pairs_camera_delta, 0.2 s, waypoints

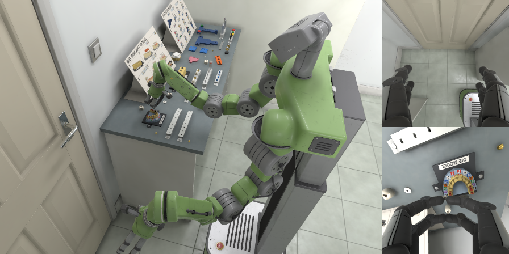R -201 -126 1525, -25 58 78, -51 61 -61, 3, tips 18 -9 131, 18 9 131, -18 6 129, -18 -6 129. L -184 341 924, -47 52 71, 26 -68 68, 126, tips 18 74 147, 18 -74 147, -18 -74 147, -18 74 147. Base. Camera 1085, 3 -70 -71

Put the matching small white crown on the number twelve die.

R: position x=-20 y=+10 z=-4 rotation rx=+0.0 ry=-0.3 rz=+0.2 grip=-3 thumb thumb_x=+0 thumb_y=+6 thumb_z=-3 index index_x=+0 index_y=-9 index_z=-5 middle middle_x=+0 middle_y=-5 middle_z=-3 ring ring_x=+0 ring_y=+5 ring_z=-3 | L: position x=+0 y=-1 z=+0 rotation rx=+0.1 ry=+0.0 rz=+0.0 | base forward=+0 left=+0 turn_left=+0.0
